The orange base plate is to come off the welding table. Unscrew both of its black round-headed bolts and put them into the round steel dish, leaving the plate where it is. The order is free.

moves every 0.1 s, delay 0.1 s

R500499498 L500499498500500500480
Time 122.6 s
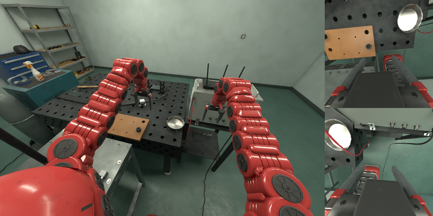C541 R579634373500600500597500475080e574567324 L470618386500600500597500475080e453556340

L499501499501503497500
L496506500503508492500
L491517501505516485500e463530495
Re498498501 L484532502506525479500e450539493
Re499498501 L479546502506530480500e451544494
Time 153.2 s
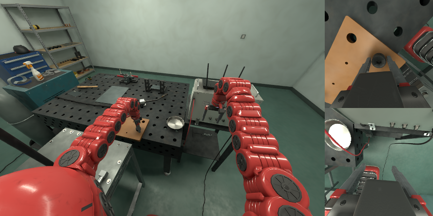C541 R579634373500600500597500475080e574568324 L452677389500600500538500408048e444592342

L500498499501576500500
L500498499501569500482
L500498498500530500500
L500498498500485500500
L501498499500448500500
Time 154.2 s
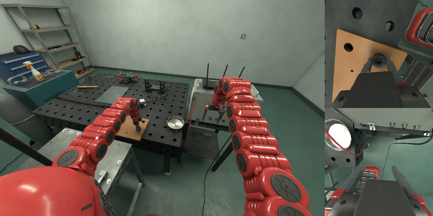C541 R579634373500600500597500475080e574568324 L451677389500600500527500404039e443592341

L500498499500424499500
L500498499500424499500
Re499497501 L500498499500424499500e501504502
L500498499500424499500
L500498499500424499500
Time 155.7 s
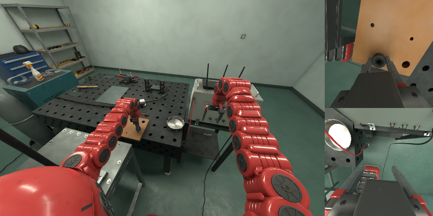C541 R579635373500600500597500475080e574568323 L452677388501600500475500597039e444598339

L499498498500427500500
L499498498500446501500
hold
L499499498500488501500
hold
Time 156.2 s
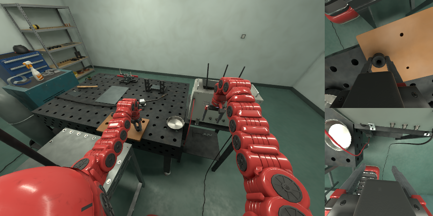C541 R579634373500600500597500475080e574567323 L452677388501600500411501545039e447604338

hold
hold
L500499498500524501510e493486506
L500499498500547501509
L500499498500567501500
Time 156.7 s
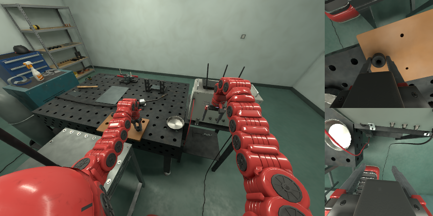C541 R579635373500600500597500475080e574567324 L451677389500600500414500550049e447604339

L499498498500573500500
L500498498500575500500
L500497498500576500500
L501498498500576500500
L500497499500576500500
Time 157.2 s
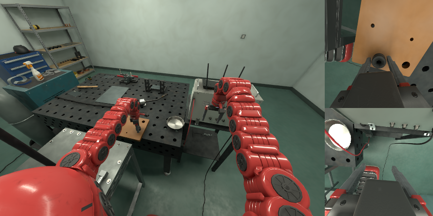C541 R579635373500600500597500475080e574567324 L451677389500600500496500600048e444595341

L501498499500576500500
L501499498500576500500
L501499498500576500500
L500498498500576500500
L500498499500576500500
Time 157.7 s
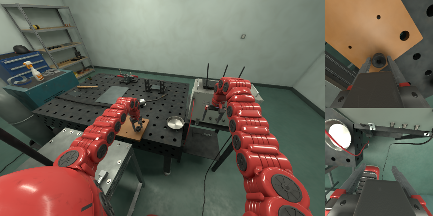C541 R579634373500600500597500475080e574567324 L452677389500600500584500554048e443592341

L500498499500576500500
L500498499500576500500
L500498499501576500500
L500498499501576500500
L500498499501576500500
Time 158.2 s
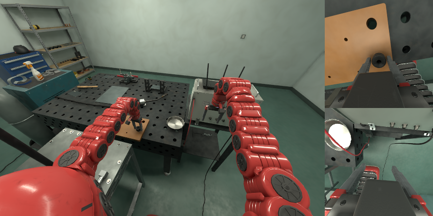C541 R579634373500600500597500475080e574567324 L451677389500600500589500455048e443592342

L500498498500576500500
L500498498500576500500
L501499499500576500500
L500499499501576500500
L500499499501576500500
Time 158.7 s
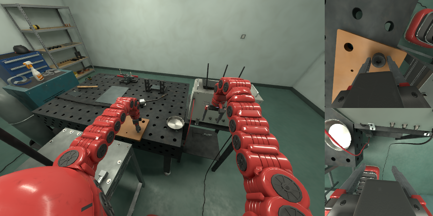C541 R579634373500600500597500475080e574567324 L451677389501600500507500400048e443592342

L500498498501569500482
L500498498500530501500
L500498499500485500500
L500498498500448500500
L500498498500431500500
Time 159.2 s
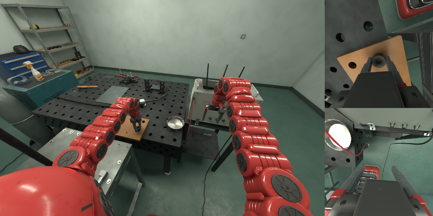C541 R579634373500600500597500475080e574567324 L451677389500600500459500409039e443591341

Re498497503 L500498498500425500500e502503502
L500498498500424500500
L500498498500424500500
L500498499500424500500
L500498499500424500500
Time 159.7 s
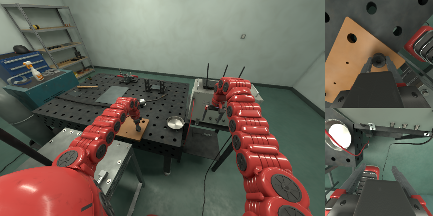C541 R579634373500600500597500475080e574567324 L451676389500600500555500416039e443591341

L500498499500424499500
L500498499500424499500
Re498497503 L500498499500424499500e501504502
L500498499500423499500
L500498499500423499500
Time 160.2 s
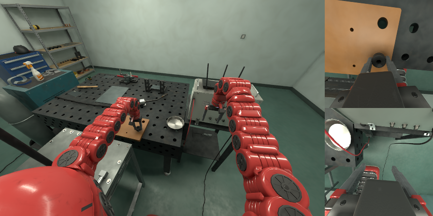C541 R579634373500600500597500475080e574567324 L451676389500600500600500505039e443591341

L500498499500423499500
L500498499500424499500
L500498499500424499500
L499498499500424499500
L499498499501424499500e500512498
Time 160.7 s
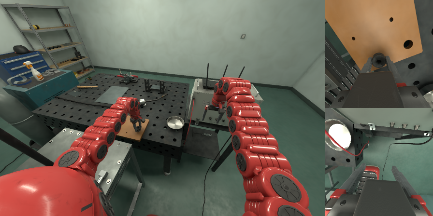C541 R579634373500600500597500475080e574568324 L452676388500600500546500589039e444592341

L499498499501424499500
L499498499501424500500
L499498499501424500500
L499498499500423500500
L499498498500427500500e515528498
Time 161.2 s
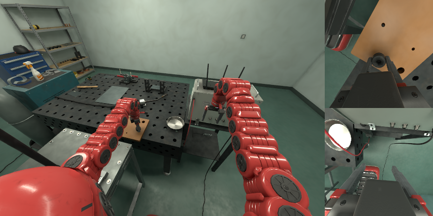C541 R579635373500600500597500475080e574568323 L452677388500600500447500585039e444598339

L499498498500446500500
L499499498500469501500
hold
hold
hold
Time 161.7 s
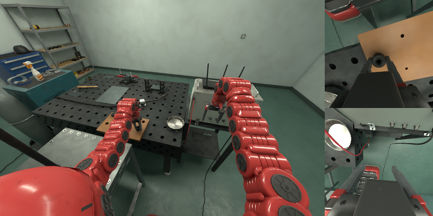C541 R579634373500600500597500475080e574568324 L452676389501600500409501542039e448606339

hold
L499499498500523501510
L499499498500547501509
L499499498501567501500
L501499498500574500500
L500498498501575500500
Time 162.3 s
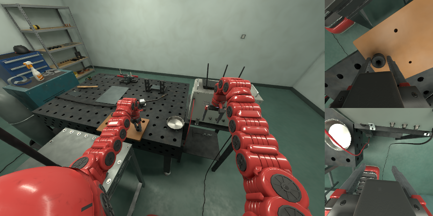C541 R579634373500600500597500475080e574568324 L451676389500600500431500572048e446602339

L501497498500575500500
L500497498500576500500
L501498498500576500500
L500498499500576500500
L501498499500576500500
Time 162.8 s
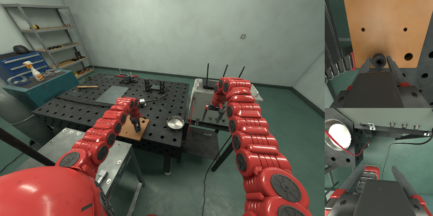C541 R579634373500600500597500475080e574568324 L451676389500600500526500596048e443593341

L501499499500576500500
L501498499500576500500
L500498499501576500500
L500498499501576500500
L500498498501576500500
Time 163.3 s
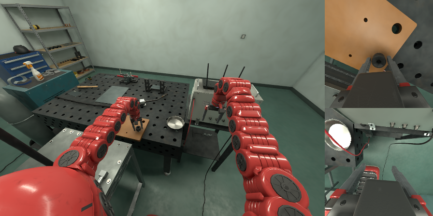C541 R579634373500600500597500475080e574568324 L452676389500600500596500526048e443591341

L500498498500576500500
L500498498500576500500
L500498499500576500500
L500498499500576500500
L500498499501576500500
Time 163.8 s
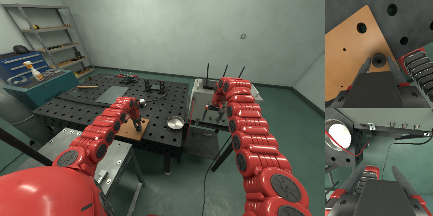C541 R579634373500600500597500475080e574568324 L451676389501600500572500430048e443591341

L500498499501576500500
L500499499501576500500
L501499499501576501500
L501499498501569501482
L501498498500530500500
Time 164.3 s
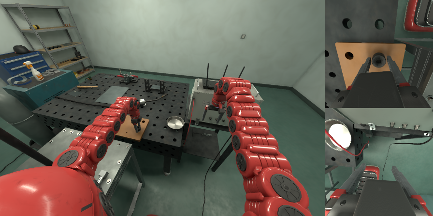C541 R579634373500600500597500475080e574568324 L451676389501600500476500403048e443591341

L500498498500485500500
L500498499500448500500
L500498499500431500500
L500498499500425500500e501503502
L500498498500424500500
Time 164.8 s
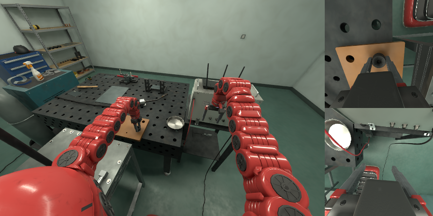C541 R579634373500600500597500475080e574568324 L452676389500600500486500401039e443591341

L500498498500424500500
L499498498500424500500
L500498498500424500500
Re499497502 L500498498500424499500e501503502
L500498498500424499500
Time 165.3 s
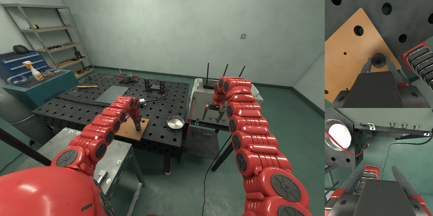C541 R579634373500600500597500475080e574567324 L452675389500600500578500437039e443590341

L500498498500424499500
L500498498500423499500
L500498498500423499500
L500498498500423499500
L500498498500424499500
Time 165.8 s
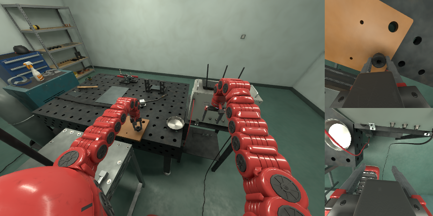C541 R579636373500600500597500475080e574569324 L451677389500600500593500536039e443592341

L500498498500424499500
L500498498500424499500
L500498498500424499500
L500498499501424500500
L500498499501424500500e505518498
